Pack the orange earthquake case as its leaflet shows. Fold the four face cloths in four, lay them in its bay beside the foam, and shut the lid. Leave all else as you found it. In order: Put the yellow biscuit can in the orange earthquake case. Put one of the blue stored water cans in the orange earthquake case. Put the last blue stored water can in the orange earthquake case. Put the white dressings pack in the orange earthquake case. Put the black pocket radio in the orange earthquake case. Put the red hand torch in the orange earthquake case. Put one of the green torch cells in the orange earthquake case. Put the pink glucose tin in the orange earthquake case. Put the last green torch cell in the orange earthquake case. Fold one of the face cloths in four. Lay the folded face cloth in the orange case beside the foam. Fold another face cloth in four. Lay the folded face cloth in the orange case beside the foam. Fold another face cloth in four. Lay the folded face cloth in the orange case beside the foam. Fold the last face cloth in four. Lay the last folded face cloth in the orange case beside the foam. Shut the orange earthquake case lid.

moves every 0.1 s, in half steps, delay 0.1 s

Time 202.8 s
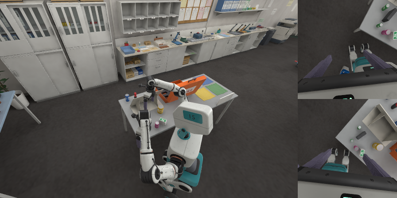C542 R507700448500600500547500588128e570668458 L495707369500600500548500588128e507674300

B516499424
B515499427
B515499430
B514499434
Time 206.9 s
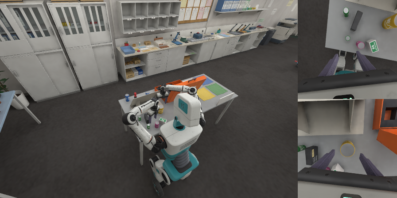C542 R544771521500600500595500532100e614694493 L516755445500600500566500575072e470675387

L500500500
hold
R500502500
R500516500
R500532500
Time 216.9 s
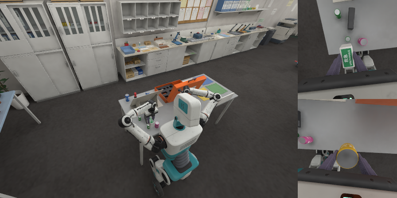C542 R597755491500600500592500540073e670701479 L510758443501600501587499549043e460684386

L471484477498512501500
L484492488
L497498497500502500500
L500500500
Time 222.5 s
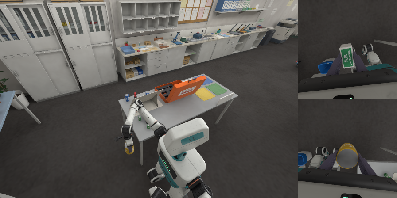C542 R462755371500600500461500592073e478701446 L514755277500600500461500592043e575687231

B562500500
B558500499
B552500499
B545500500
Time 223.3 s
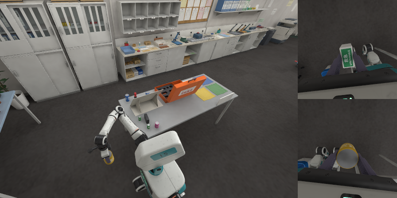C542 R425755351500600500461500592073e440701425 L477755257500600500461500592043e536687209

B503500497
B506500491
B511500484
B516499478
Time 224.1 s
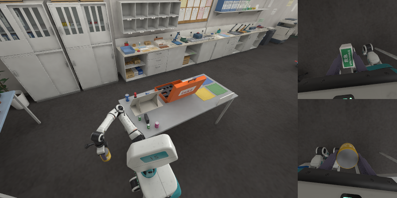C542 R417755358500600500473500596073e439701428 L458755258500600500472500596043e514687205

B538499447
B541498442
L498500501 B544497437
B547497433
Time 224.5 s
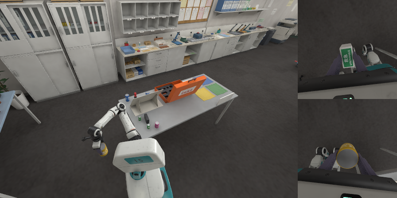C542 R408755369500600500489500599073e441701435 L432755264500600500488500599043e479687202

L501500502500502500500 B550497429
L500500500 B553496426
R501498502 B555496423
B556496420
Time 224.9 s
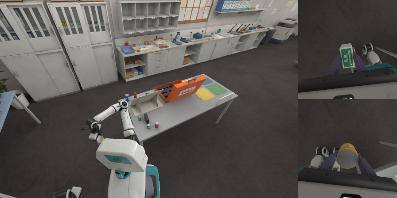C542 R399755387499600500511500599073e445701443 L399755279500600500511500599043e433687208

B557496418
B558495417
B559495417
L501500502 B560495417
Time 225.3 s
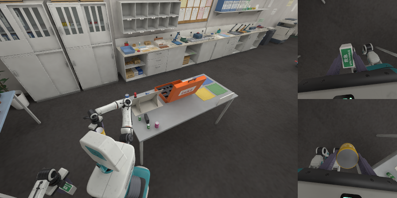C542 R394755408499600500536500593073e453701451 L367755304500600500536500593043e382687226

B559496417
R500500500499500498500 B558496417
B557496419
B556496421
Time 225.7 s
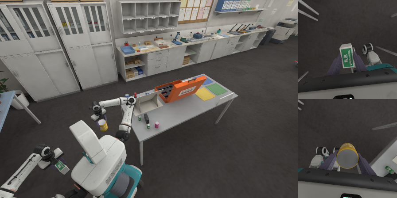C542 R394755430500600500558500581073e462701457 L342755337500600500558500581043e337687258

B554496424
B551496427
B549497430
B546497434
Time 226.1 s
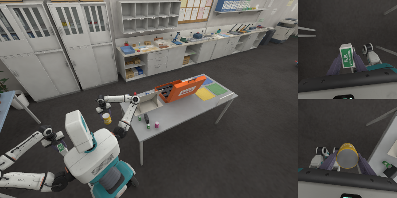C542 R400755450500600500575500566073e472701461 L327755371500600499575500566043e303687296

B543498439
B540498444
L499498498502500499500 B536498449
B532499454
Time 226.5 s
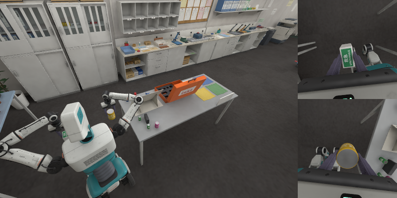C542 R407755465500600500586500551073e480701462 L321755400500600500586500551043e283687332

B528499460
B524499467
B519500474
B514500480
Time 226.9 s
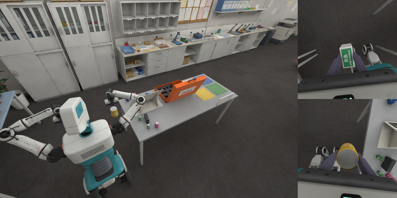C542 R413755473500600499591500541073e486701462 L320755419500600500591500541043e274687357

R498498499 B509500486
L501500498500498500500 B505500493
B504500498
L499500498 B510500500
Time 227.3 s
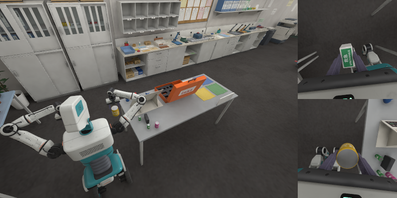C542 R414755475500600500593500537073e487701462 L320755424500600500592500538043e271687366

B520500500
B530500500
B539500500
B547500500
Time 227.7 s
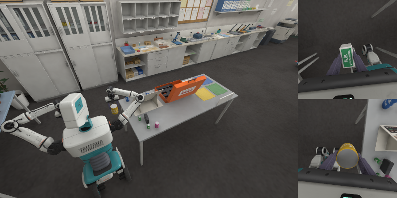C542 R410755484500600500593500538073e484701468 L315755432500600500592500538043e268687373

B554500500
B559500500
B563500500
B566500500
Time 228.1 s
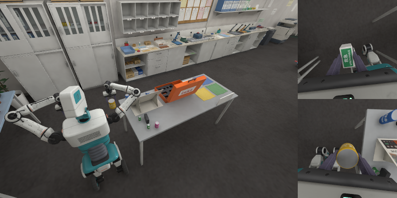C542 R398755505500600500593500538073e473701489 L304755454500600500592500538043e257687393

B567500499
B567500499
B565500500
B562500500
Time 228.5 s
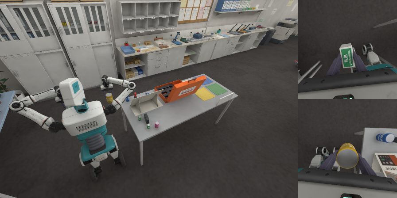C542 R384755531500600500593500537073e459701514 L290755480500600500592500538043e243687419

B558500500
B552500500
B545500500
B537500500
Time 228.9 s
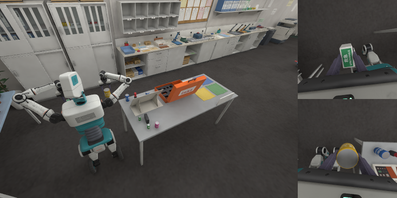C542 R373755553500600499593500537073e447701537 L278755502500600500592500538043e231687442

B528500500
B519500500
B509500500
hold
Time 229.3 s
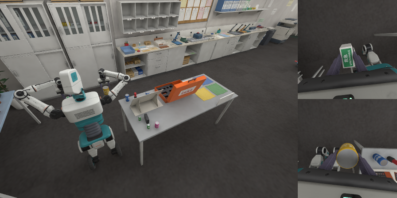C542 R367755563500600499593500537073e440701549 L273755512500600500592500538043e224687454

hold
B502500500
B509500500
B520500500
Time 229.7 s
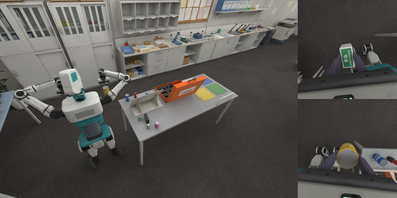C542 R367755563500600500593500537073e440701549 L273755512500600500593500538043e224687454

B532500500
B543500500
B551500500
B558500500
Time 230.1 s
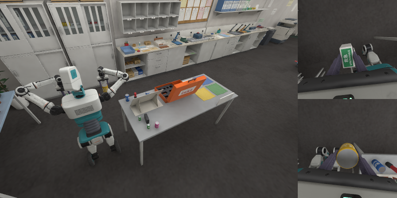C542 R360755577500600500593500537073e434701561 L266755525500600500592500538043e218687465

B562500500
B564500500
B563500500
B561500500
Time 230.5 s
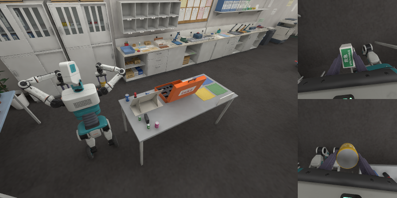C542 R347755601500600500593500537073e422701584 L253755550500600500592500538043e206687489

B556500500
B549500500
B540500500
B529500500
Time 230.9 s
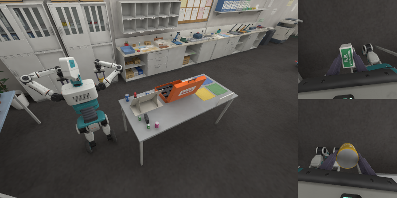C542 R336755622500600499593500537073e410701606 L241755571500600500592500538043e194687511

B518500500
hold
B503500496
B506500490
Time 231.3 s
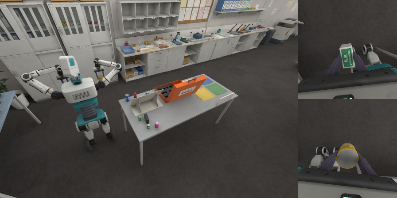C542 R333755628500600499593500537073e405701614 L238755577500600500593500538043e190687519

B512500483
B517500476
B522499469
B527499463
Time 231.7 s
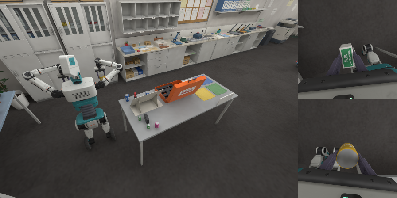C542 R337755631500600500595500532073e408701613 L239755586500600500595500532043e187687529

R502500501 L501500502 B531499457
L501500502 B534499451
B537498446
B541498441
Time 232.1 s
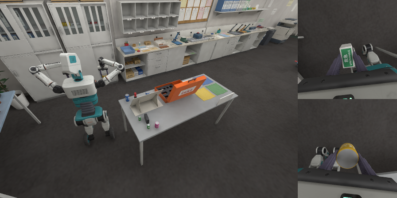C542 R346755639500600500598500518073e414701612 L243755608500600500598500519043e184687557

B544497436
B547497432
B550497428
B552496425
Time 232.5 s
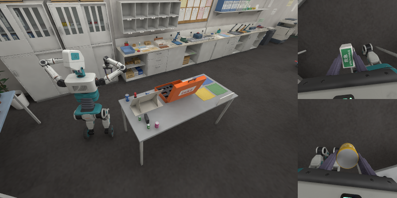C542 R361755648500600500600500498073e421701608 L254755638500600500600500499043e186687598

L501500502 B554496422
B556496420
B557496418
B557496417
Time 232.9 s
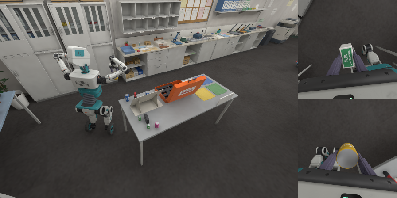C542 R381755655500600500597500474073e430701601 L274755671500600500597500475043e198687648

R501500498 B557495417
B558495417
B558496417
B557496418
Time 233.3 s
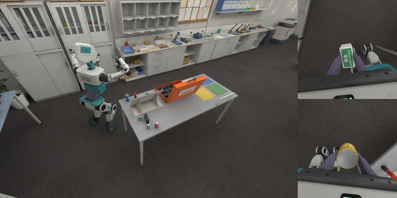C542 R403755656500600500587500451073e437701592 L304755699500600500587500451043e225687695

B555496420
B553496422
R500498500 B552496425
B550497428
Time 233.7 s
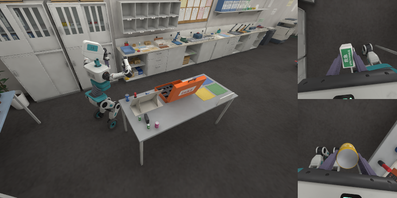C542 R424755652500600500572500431073e441701582 L338755717500600500573500432043e261687734

B547497432
B544497437
B541498441
B537498446
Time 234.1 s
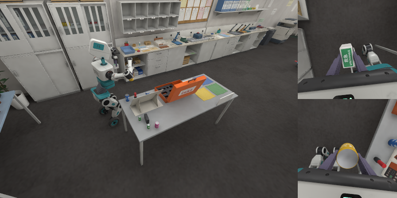C542 R440755645500600500557500418073e443701572 L370755726500600500558500418043e299687759

B533499451
B529499457
B526499464
L498500501 B521499470
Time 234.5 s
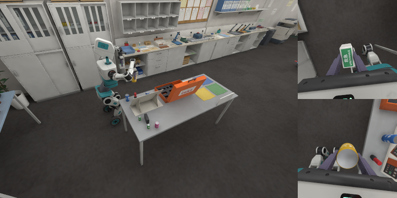C542 R451755638500600500545500410073e443701565 L392755729500600500545500411043e329687772

B516500476
R498498501 B512500483
R499498502 B507500490
L498500501 B503500496
